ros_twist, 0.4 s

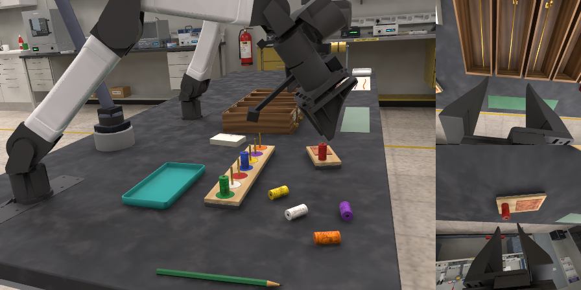R 538 -4 72, 48 30 -82, -54 84 -1, 34. L 398 294 108, -2 0 -100, 2 100 0, 75. Camera 672 -710 287, -44 84 -31, 90 44 -7

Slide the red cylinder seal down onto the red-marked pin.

right_twist: {linear: {x: 0.005, y: 0.004, z: -0.002}, angular: {x: 0.01, y: -0.01, z: 0.00}}
right_gripper: {position: 0.034}
left_twist: {linear: {x: 0.000, y: 0.000, z: 0.000}, angular: {x: 0.00, y: 0.00, z: 0.00}}
left_gripper: {position: 0.075}
